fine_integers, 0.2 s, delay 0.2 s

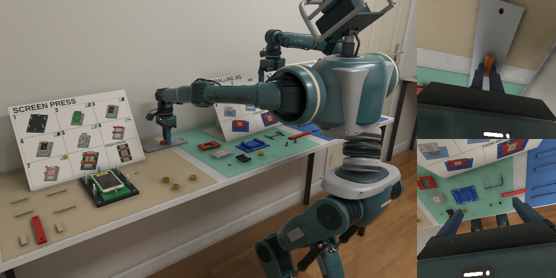R 411 -65 244, 0 0 -100, 0 -100 0, 110. L 628 352 21, -1 1 -100, 100 -2 -1, 14. Base. Camera -575 960 564, 76 -53 -37, -58 -82 -2
41129,-6517,24443,-31416,3,3,11000,62806,35208,2067,-22407,-21894,-24,1368,0,0,0

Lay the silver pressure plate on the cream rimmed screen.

41140,-6518,24438,-31415,3,4,11000,62798,35197,4071,-22361,-21928,-4,5,-5,13,0
